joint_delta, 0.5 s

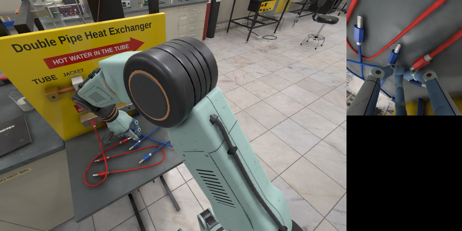R joints -22 27 90 -22 69 21, 456 108 933, -10 -35 -93, 97 16 -16, 5, tips 0 -8 141, -2 8 138, -14 -7 142. Torso joints 214. Base. Head -31 46. Camera 44 168 1462, 59 -36 -72, -52 -86 0

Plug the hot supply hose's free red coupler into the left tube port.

R498479485505534488533t500482505i527506509m490521504 B500500500
